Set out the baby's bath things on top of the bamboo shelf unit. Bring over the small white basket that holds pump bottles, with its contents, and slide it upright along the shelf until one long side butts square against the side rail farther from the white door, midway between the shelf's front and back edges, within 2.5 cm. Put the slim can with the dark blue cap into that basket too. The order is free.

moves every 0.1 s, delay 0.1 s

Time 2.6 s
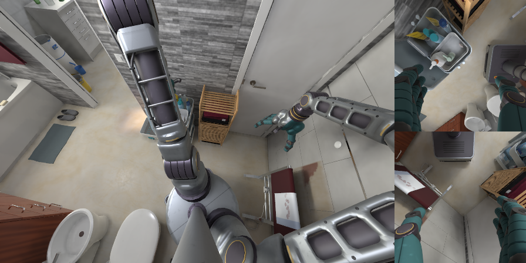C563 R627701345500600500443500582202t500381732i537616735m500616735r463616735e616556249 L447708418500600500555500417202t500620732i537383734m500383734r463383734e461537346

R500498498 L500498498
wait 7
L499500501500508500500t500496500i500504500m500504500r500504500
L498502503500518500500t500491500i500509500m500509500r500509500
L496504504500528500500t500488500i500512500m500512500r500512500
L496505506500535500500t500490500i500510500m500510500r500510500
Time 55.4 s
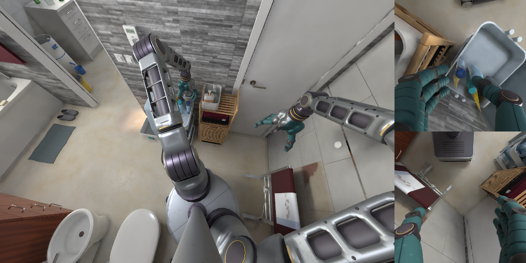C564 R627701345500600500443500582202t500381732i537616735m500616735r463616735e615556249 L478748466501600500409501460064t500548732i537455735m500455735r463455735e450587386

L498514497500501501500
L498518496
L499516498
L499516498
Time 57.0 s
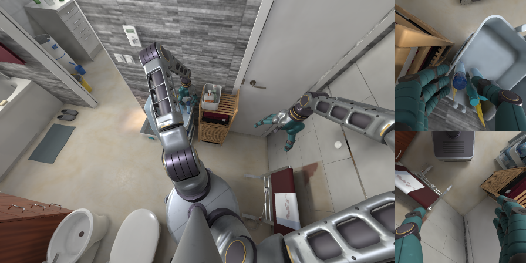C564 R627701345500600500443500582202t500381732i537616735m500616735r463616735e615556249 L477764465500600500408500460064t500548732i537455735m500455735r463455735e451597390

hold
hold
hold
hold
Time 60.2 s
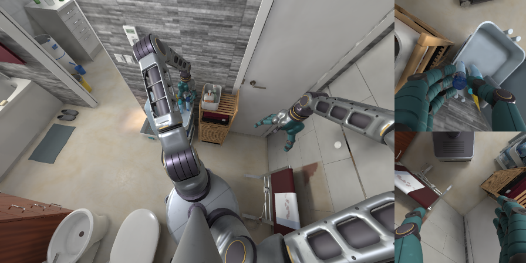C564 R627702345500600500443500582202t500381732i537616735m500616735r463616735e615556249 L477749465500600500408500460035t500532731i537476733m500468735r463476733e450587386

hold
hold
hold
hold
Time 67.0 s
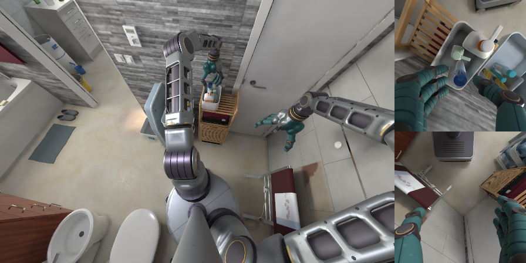C564 R627701345500600500443500582202t500381732i537616735m500616735r463616735e615556248 L531714484500600501408500460071t500551732i537452734m500451735r463452734e479585390

L498452492e498484492
L497458484500503500500e493481490
L494470474499510500500
L493480464499516500500
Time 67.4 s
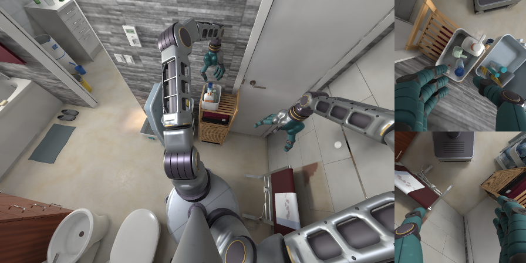C564 R627701345500600500443500582202t500381732i537616735m500616735r463616735e615556249 L530695479500600502407501464072t500551732i537452734m500451735r463452734e475573384

L491487457499517500500
L491490454499517500500
L491491456498516500500
L492492463497513500500
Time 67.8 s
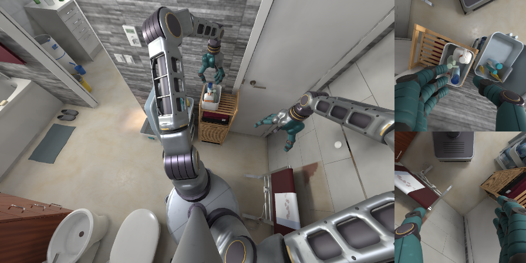C563 R627701345500600500443500582202t500381732i537616735m500616735r463616735e615556249 L527691464500600503401501486072t500552732i537452734m500451735r463452734e469561375

L495494473497509500500
L496497483498506500500
hold
hold
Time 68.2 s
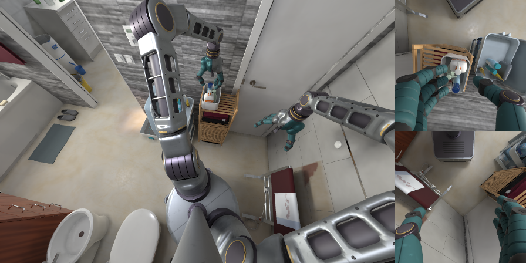C563 R627701346500600500443500582202t500381732i537616735m500616735r463616735e615556249 L525689452500600502400500502072t500552732i537452734m500451735r463452734e465554368

L500498498
hold
hold
hold
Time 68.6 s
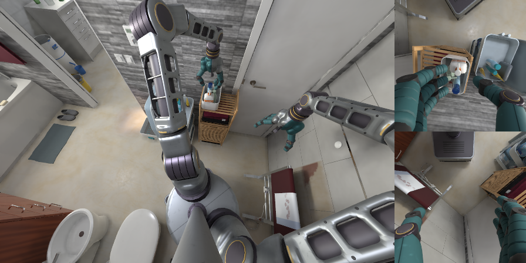C563 R627701346500600500443500582202t500381732i537616735m500616735r463616735e615556249 L525689452500600501400500502072t500552732i537452734m500451735r463452734e465554368

hold
hold
hold
hold
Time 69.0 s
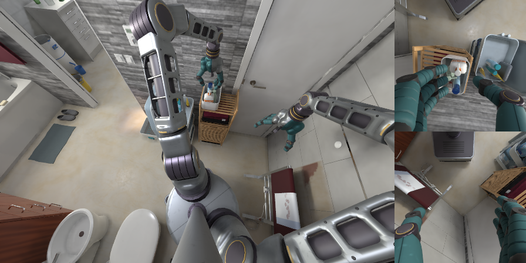C563 R627701346500600500443500582202t500381732i537616735m500616735r463616735e615556249 L525689452500600501400500502072t500552732i537452734m500451735r463452734e465554368

hold
hold
hold
hold
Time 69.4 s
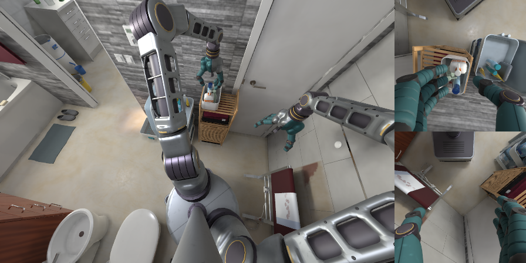C563 R627701346500600500443500582202t500381732i537616735m500616735r463616735e615556249 L525689452500600501400500502072t500552732i537452734m500451735r463452734e465554368

hold
hold
hold
hold
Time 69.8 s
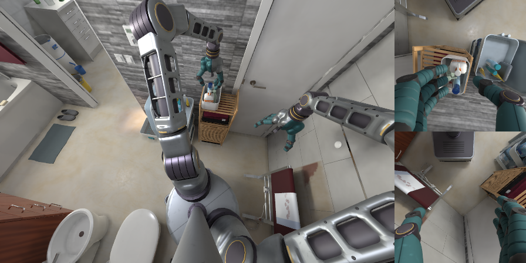C563 R627701346500600500443500582202t500381732i537616735m500616735r463616735e615556249 L525689452500600501400500502072t500552732i537452734m500451735r463452734e465554368

hold
hold
hold
hold
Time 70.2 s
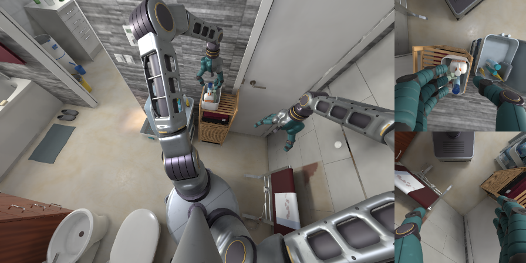C563 R627701346500600500443500582202t500381732i537616735m500616735r463616735e615556249 L525689452500600501400500502072t500552732i537452734m500451735r463452734e465554368

hold
hold
hold
hold
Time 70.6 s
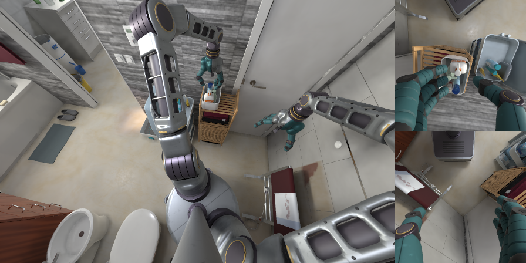C563 R627701346500600500443500582202t500381732i537616735m500616735r463616735e615556249 L525689452500600501400500502072t500552732i537452734m500451735r463452734e465554368

hold
hold
hold
hold
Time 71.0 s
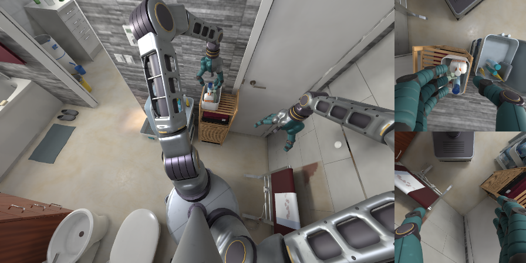C563 R627701346500600500443500582202t500381732i537616735m500616735r463616735e615556249 L525689452500600501400500502072t500552732i537452734m500451735r463452734e465554368

hold
hold
hold
hold
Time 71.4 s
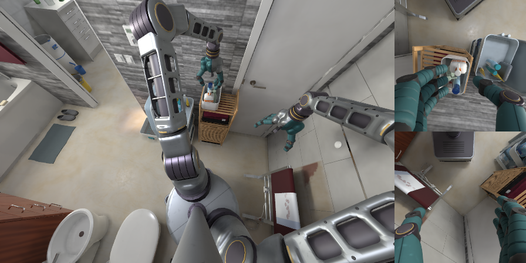C563 R627701346500600500443500582202t500381732i537616735m500616735r463616735e615556249 L525689452500600501400500502072t500552732i537452734m500451735r463452734e465554368

done
